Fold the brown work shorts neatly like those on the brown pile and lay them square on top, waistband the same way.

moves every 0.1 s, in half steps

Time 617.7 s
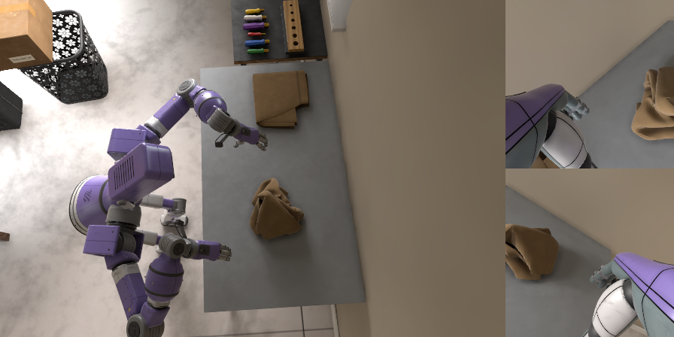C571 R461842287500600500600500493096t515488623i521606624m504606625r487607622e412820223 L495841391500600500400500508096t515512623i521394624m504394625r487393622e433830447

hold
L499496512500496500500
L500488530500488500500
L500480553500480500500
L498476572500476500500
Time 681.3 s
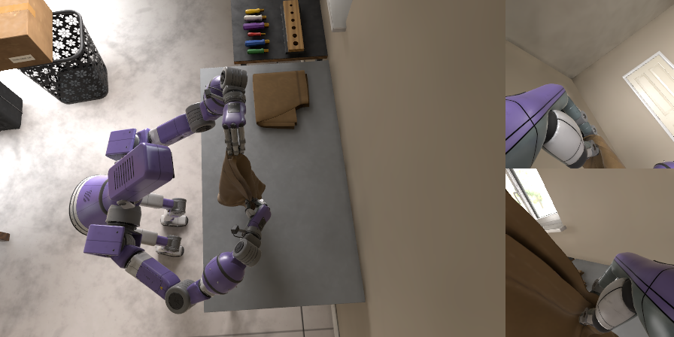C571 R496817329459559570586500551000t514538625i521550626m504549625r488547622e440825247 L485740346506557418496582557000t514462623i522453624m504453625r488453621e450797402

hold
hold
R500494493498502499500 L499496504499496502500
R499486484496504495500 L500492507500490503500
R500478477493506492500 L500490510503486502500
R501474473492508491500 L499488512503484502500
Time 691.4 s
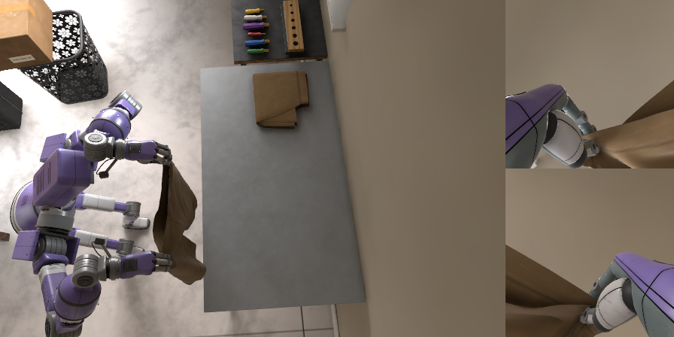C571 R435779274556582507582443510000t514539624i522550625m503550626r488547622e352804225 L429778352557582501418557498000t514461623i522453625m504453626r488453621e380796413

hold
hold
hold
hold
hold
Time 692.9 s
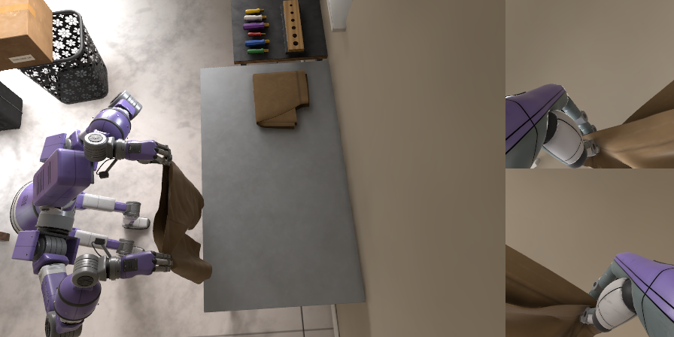C571 R435779274557582507582443510000t514539624i522550625m503550626r488547622e352804225 L429778352557582501418557498000t514461623i522453625m504453626r488453621e380796413

hold
hold
hold
hold
hold
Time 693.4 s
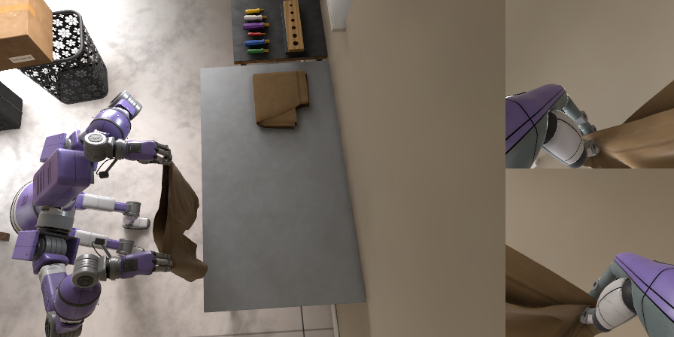C571 R435779274557582507582443510000t514539624i522550625m503550626r488547622e352804225 L429778352557582501418557498000t514461623i522453625m504453626r488453621e380796413

hold
hold
hold
hold
hold
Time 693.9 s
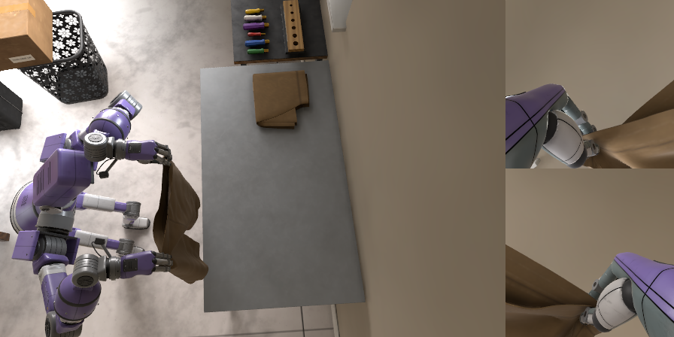C571 R435779274556582507582443510000t514539624i522550625m503550626r488547622e352804225 L429778352557582501418557498000t514461623i522453625m504453626r488453621e380796413

hold
hold
hold
hold
hold
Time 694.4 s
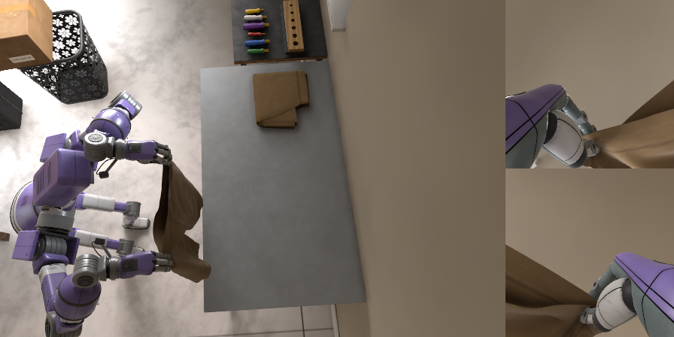C571 R435779274557582507582443510000t514539624i522550625m503550626r488547622e352804225 L429778352557582501418557498000t514461623i522453625m504453626r488453621e380796413

hold
hold
hold
hold
hold
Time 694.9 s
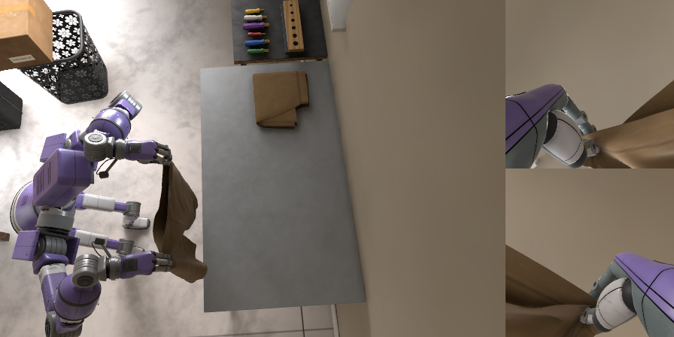C571 R435779274557582507582443510000t514539624i522550625m503550626r488547622e352804225 L429778352557582501418557498000t514461623i522453625m504453626r488453621e380796413

hold
hold
hold
hold
hold
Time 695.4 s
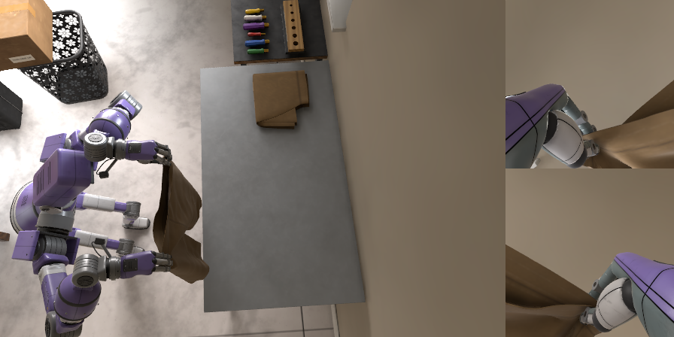C571 R435779274557582507582443510000t514539624i522550625m503550626r488547622e352804225 L429778352557582501418557498000t514461623i522453625m504453626r488453621e380796413

hold
hold
hold
hold
hold
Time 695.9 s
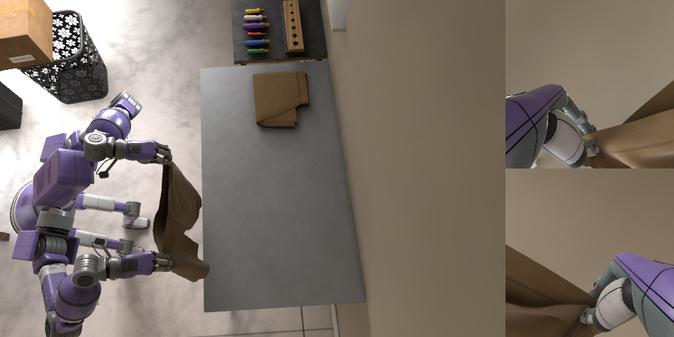C571 R435779274557582507582443510000t514539624i522550625m503550626r488547622e352804225 L429778352557582501418557498000t514461623i522453625m504453626r488453621e380796413

hold
hold
hold
R486504499499500502500 L494500501502504501500
R473508499499498504500 L489500501500510503500
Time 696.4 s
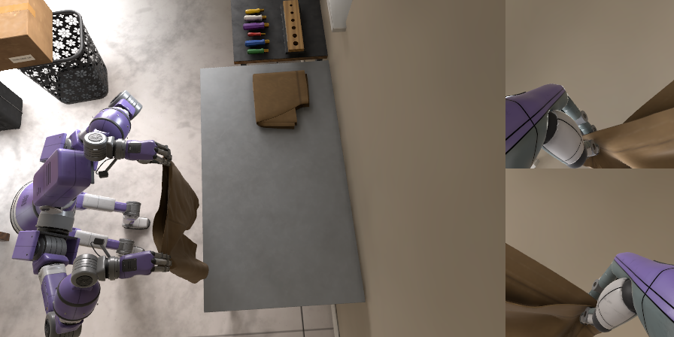C571 R433780273556583507582444511000t514539624i522550625m503550626r488547622e351804225 L428778352557582500418557500000t514461623i522453625m504453626r488453621e380796413

R461514498500496507500 L483502502500514503500
R457520497500496510500 L480504500502518504500
R466530499499496512500 L478506499501522506500
R476540499497496513500 L479510501501524506500
R484550501498496516500 L482514501501524506500
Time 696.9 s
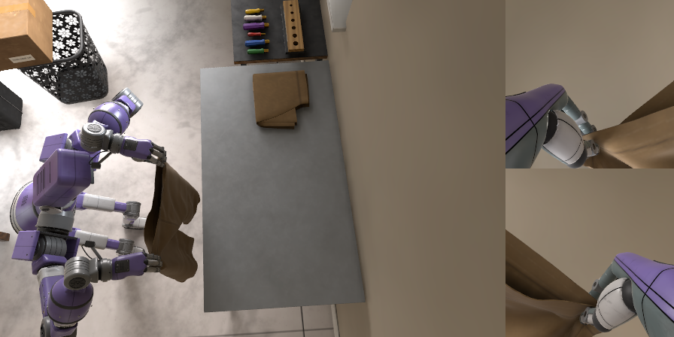C571 R424788273547588508587452514000t514539624i522550625m503550626r488547622e347807221 L423780351553584491417554516000t514461623i522453625m504453626r488453621e379800418

R490558500497498518500 L482516501501524506500
R496562499498498516500 L483518499501526506500
R498564499498498516500 L487522500502526507500
R501564498499500514500 L487534500504520511500
R503564500497500513500 L490548500506514515500
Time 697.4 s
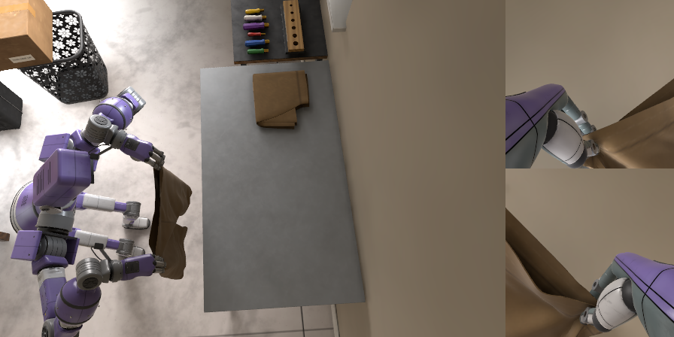C571 R423805273535594506592465516000t514539624i522550625m503550626r488547622e346812219 L419788351544588483418547533000t514461623i522453625m504453626r488453621e379806423

R506560499497500510500e493514492 L491564498507512518500e500530520
R507560500497500510500 L494574498507510518500e496532525
R507560500499500512500 L497576500506508515500e500538520
R510562500499500512500 L502576501506504515500e502536514
R511556499498500509500 L506572499505502514500
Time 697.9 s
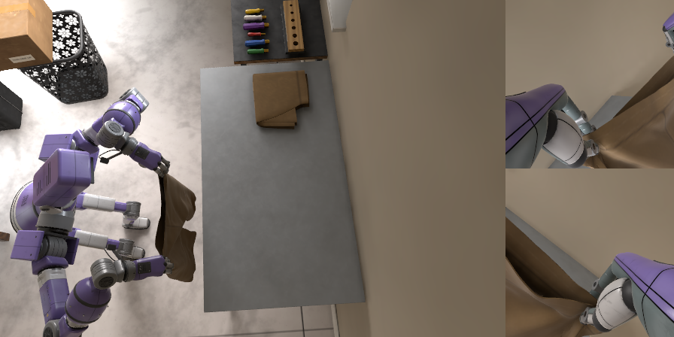C571 R425821273525597504595474517000t514539624i522550625m503550626r488547622e345817217 L418807351530594486415533541000t514461623i522453625m504453626r488453621e379815427

R513558500500502507500 L507572498506500512500
R517558501498502506500 L508572499506500512500
R522556501499502504500 L512568501506500512500
R526556502499502504500 L514566501505496509500
R530554503499502504500 L517566501502490507500
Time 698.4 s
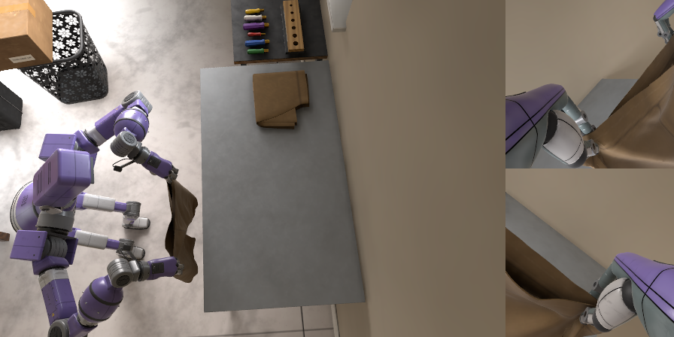C571 R430837274520598503597480515000t514539624i522550625m503550626r488547622e348822217 L421826351521597491411523540000t514461623i522453625m504453626r488453621e380824429

R534552501499502504500 L523564503501486506500
R536550502499502504500 L530564503504484505500
R536550502 L536564502504484505500e505522496
R537550501500502503500e521510511 L539564502502484504500
R539546502500502503500e520508513 L540558503502484504500
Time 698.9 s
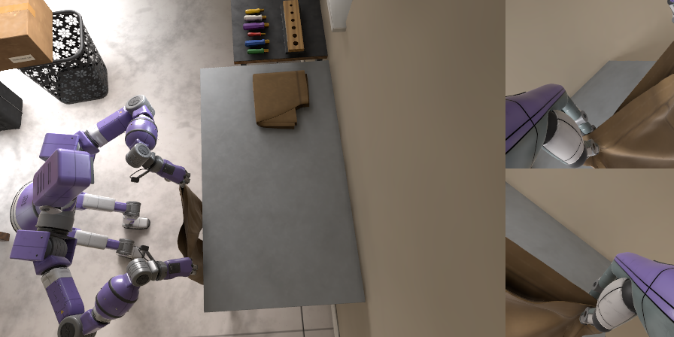C571 R440851274516599502598483514000t514539624i522550625m503550626r488547622e353826220 L429844352518598495405518527000t514461623i522453625m504453626r488453621e381831429

R540544503 L540556503502484504500
R543542503499502502500 L543554503500486503500
R546540503 L548552504500486503500
R549540502 L552550505502486501500
R549540502500502500500 L553548503502486501500
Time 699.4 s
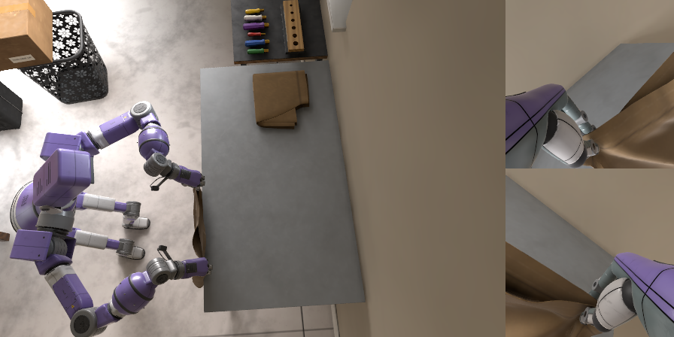C571 R453862275515599502598485513000t514539624i522550625m503550626r488547622e361829225 L442858353515599498402515514000t514461623i522453625m504453626r488453621e384838425

R549536502500502503500 L555546504502486501500
R549534502 L556542506500486500500
R550532503 L559540505500486500500e510510480
R552532502 L559538505500488500500
R552528502 L559536505500492500500
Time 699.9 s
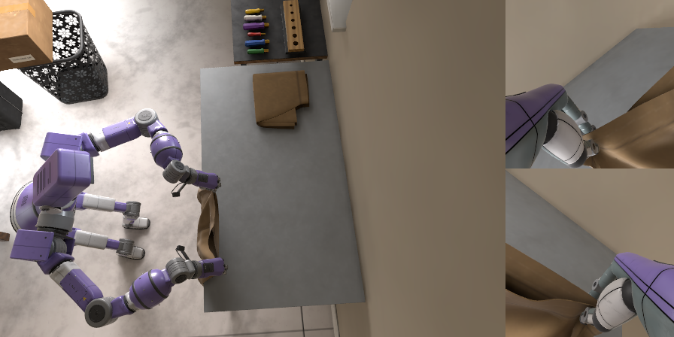C571 R466872276513599502598486512000t514539624i522550625m503550626r488547622e370833234 L458870354514599500401514503000t514461623i522453625m504453626r488453621e387842418

R553528503 L561536506500494500500
R555528504 L564534506
R554526501 L564530506501496498500
R552522502 L559526505
R547518501 L555522504498496499500
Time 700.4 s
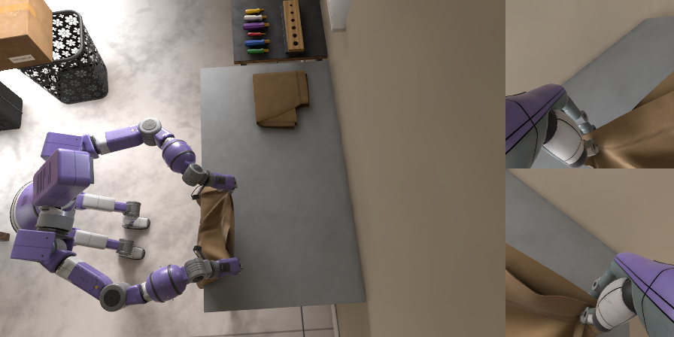C571 R479878277513599502598487512000t514539624i522550625m503550626r488547622e379837246 L472878355513599501401513500000t514461623i522453625m504453626r488453621e391845410

R539512502 L546516505
R529510502 L535510504501498498500
R516506499 L520504503
hold
hold
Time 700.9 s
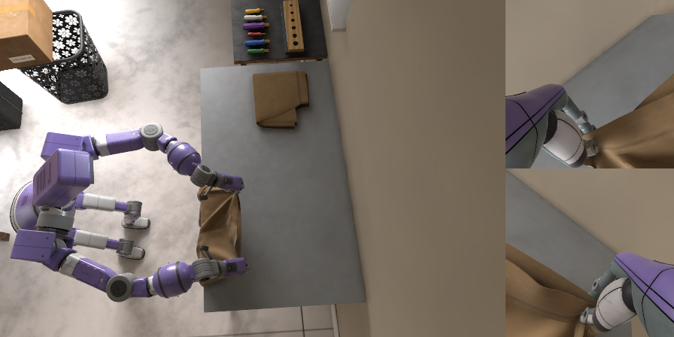C571 R485881277514599502598486512000t514539624i522550625m503550626r488547622e383838254 L480881355513599501401513498000t514461623i522453625m504453626r488453621e392846404

hold
hold
B505501500
B514502500
R504502501 B526504500
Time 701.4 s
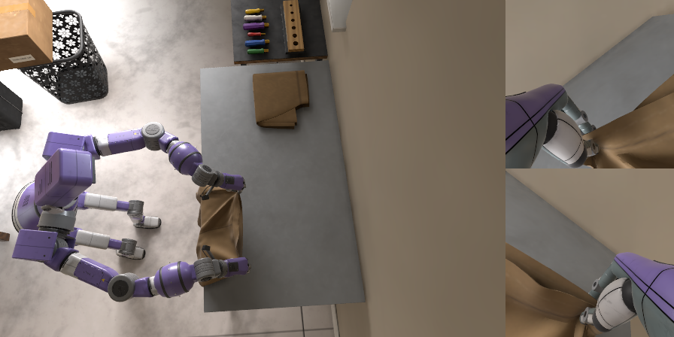C571 R489880277514599502598486512000t514539624i522550625m503550626r488547622e385838254 L483880356514599501401514498000t514461623i522453625m504453626r488453621e395846404

B537505500
B547506501
B554508501
B561509501
B564509500
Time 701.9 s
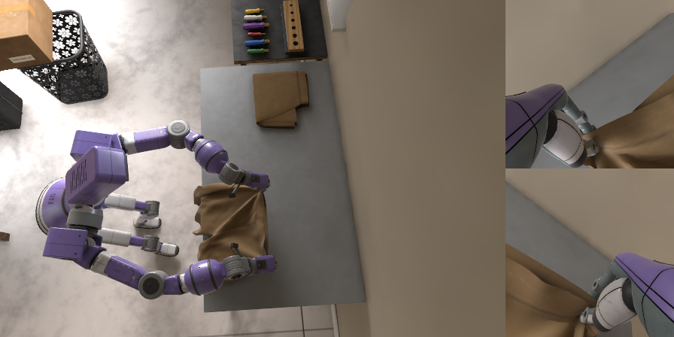C571 R514881280514599502598486512000t514539624i522550625m503550626r488547622e411838256 L508881358514599501401514498000t514461623i522453625m504453626r488453621e420846406

B566509501
B564509501
R498498499 B561509501
B556508500
B550507500
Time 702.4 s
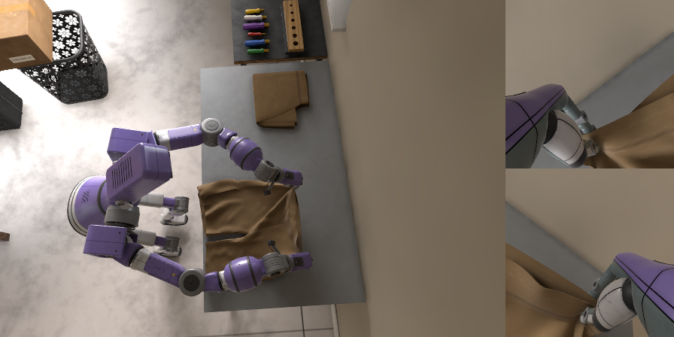C571 R551881283514599502598486513000t514539624i522550625m503550626r488547622e445838259 L545881361513599501401513498000t514461623i522453625m504453626r488453621e454846409

B542506500
B531504500
B519503500
B509501500
hold
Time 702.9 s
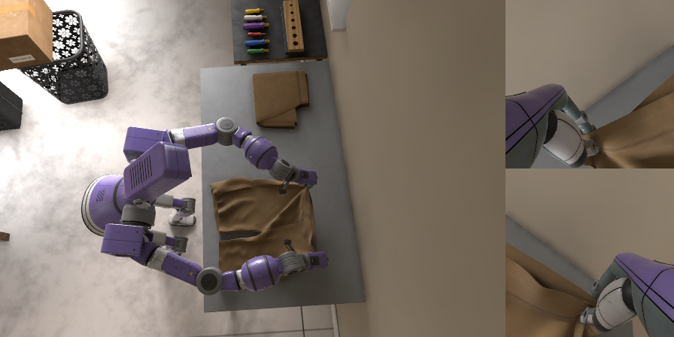C571 R564881284514599502598486513000t514539624i522550625m503550626r488547622e461838260 L557881362513599501401513498000t514461623i522453625m504453626r488453621e470846410

hold
hold
hold
hold
hold
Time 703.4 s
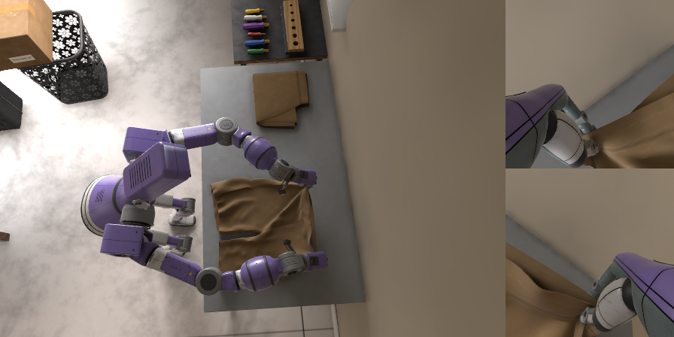C571 R563881283514599502598486513000t514539624i522550625m503550626r488547622e460838260 L557881362513599501401513498000t514461623i522453625m504452626r488453621e469846410

hold
R500500500 L500498500
hold
hold
hold
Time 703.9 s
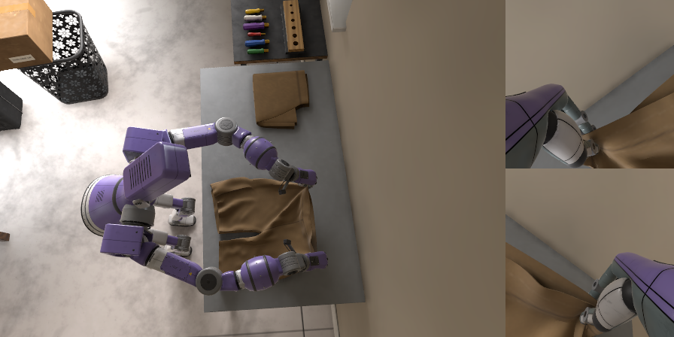C571 R563881284514599502598486513000t514539624i522550625m503550626r488547622e461838260 L557880362513599501401513498000t514461623i522453625m504452626r488453621e469846410

hold
R503508500500502500500 L503508500
R506518499500504500500 L507518500
R510530500501506498500 L512530501
R513538500500508497500 L513538503500498500500
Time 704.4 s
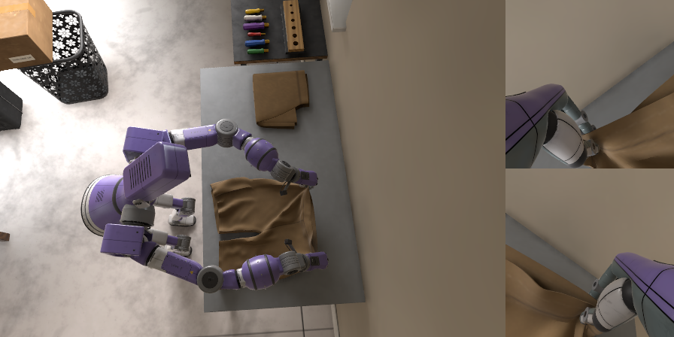C571 R565886284515599502598485509000t514539624i522550625m503550626r488547622e461839262 L559885362513599501401513498000t514461623i522453625m504452626r488453621e470847409

R514542501500508497500 L515544504
R514544501498508499500 L515544504500498500500
R514544501500508497500 L514542501498496499500
R513540500500506497500 L512542501500494497500
R508534499500504497500 L509534502501494498500
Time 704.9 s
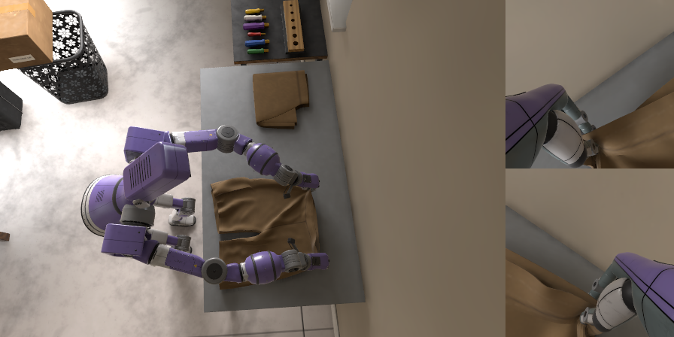C571 R568897284517599500599483503000t513539624i522550625m503550626r488547622e463845269 L562897362514599501401514494000t514461623i522453625m504452626r488453621e470852405

R506522499 L507524500
R501512498501502498500 L504512501
hold
R501500498
hold
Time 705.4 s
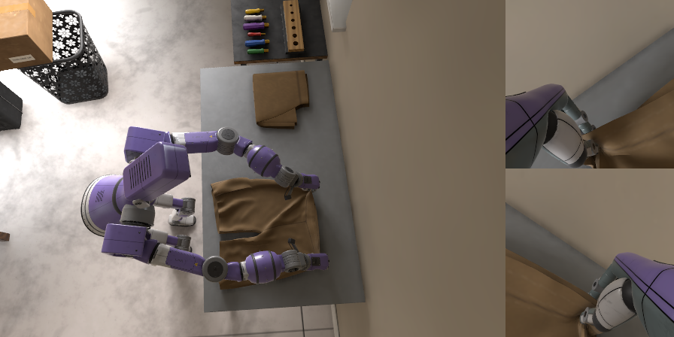C571 R569899284518598501598482502000t513539624i522550625m503550626r488547622e463847271 L563899362514599501401514493000t514461623i522453625m504452626r488453621e470853403

hold
Ri496472484 L499502502t507462478
R500500500t506534482i497482491m501493495r499507502 Lt505472486i497515492m500505495r499493502
Rt503503498i500510501m500516501r499519502 Lt502501499i500487502m499482500r499480503
Rt501473501i501534501m500533501r499537501 Lt501529503i501465502m500467501r499464501
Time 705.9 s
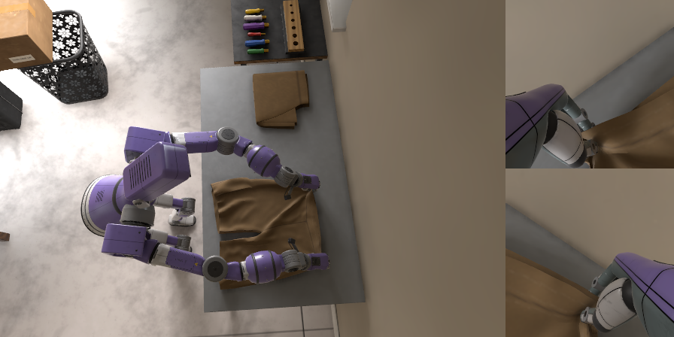C571 R569899284518598501598482502002t514540623i522556626m503559626r487561624e463846271 L563899362514599501401514493001t514460622i522445626m503442626r486439624e470854403

Rt501463500i499535499m501535499r500535499 Lt501537502i499465500m501464499r500468499
Rt500466500i498527498r501521497 Lt500531501i498475499m501477499r501481498
Rt500486498r501507498 Lt500513499i499488498m501490499r501491498
Rt500497500i500503500 Lt500503500
Li500498500m500499500
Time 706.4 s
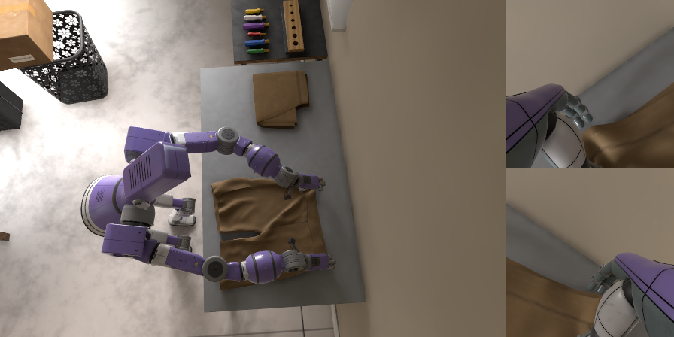C571 R569899284518598501598482502069t515505624i521589625m504589625r488589622e463846271 L563899362514599501401514493069t515495625i521411625m504412626r487411622e470854403

hold
hold
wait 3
R501482498 L502486501
R500464497 L502470501498502499500
R499448494499500502500 L502456504498506499500
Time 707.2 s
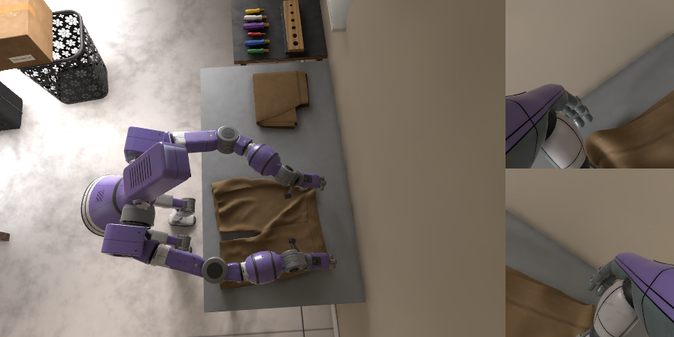C571 R569894283518598500598482502068t515505625i521588626m504589625r488589622e463845270 L563895362514599501401514494068t515495625i521411626m504412625r487411622e470852403

R499442492 L502450507500506500500e502472514
R499438489500500503500 L501444511499508502500e505464516
R495442484499500504500 L499446512500512503500e499474517
R487444480499498504500 L497446518500516503500e499476522
R480446477501498506500 L491448521500518503500
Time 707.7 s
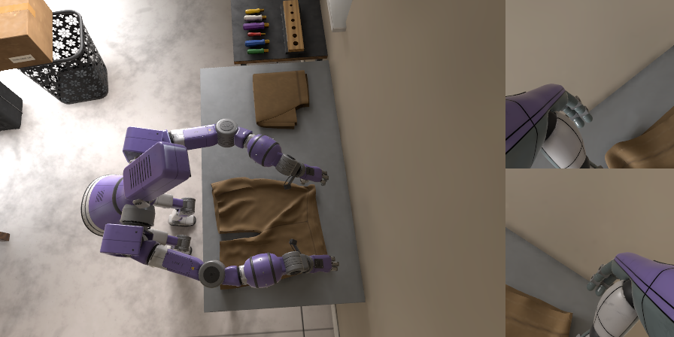C571 R567878279514599500599486503068t515505625i521588626m504589625r488589622e463837266 L563880366513599499401513505068t515495625i521411626m504411625r487411622e470845408

R469448471500498507500 L486450527500518503500
R462450471500498507500 L481454531500518503500
R454452465500498507500 L476454537500518503500
R448456463501498508500 L471458541500518503500
R439460458501498508500 L466458547500520503500
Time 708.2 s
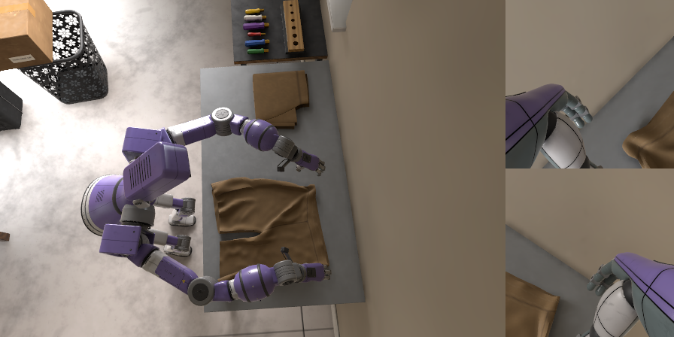C571 R557867271509600500600491504068t515505625i521588626m504589625r488589622e456830252 L558869374511599498403511520068t515495625i521411626m504411625r487411622e467841419

R430464456501498508500 L461462551500520503500
R423468453500498507500 L457466553499518504500
R418472449500498507500 L456470557499518504500
R419480451501498508500 L454476556500518503500
R423488453501498508500 L456480554500516503500
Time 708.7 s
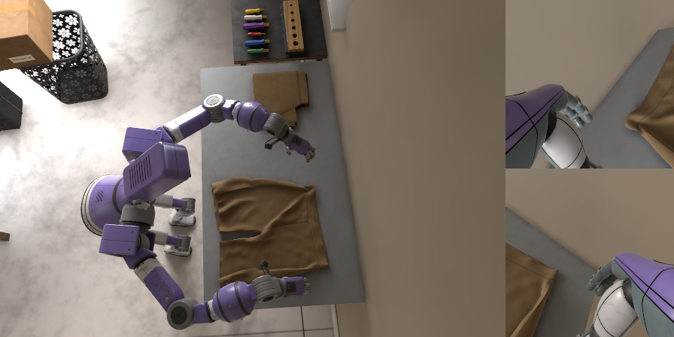C571 R534858257502600500600498506068t515505625i521588626m504589625r488589622e441827233 L545860390508600497408509539068t515495625i521411626m504411625r487411622e458839434

R435494460 L462486546502512504500e471490538
R452496471501498506500 L473492535500508503500e479490527
R473500482 L485496519
R491500495 L495500506499502502500
hold
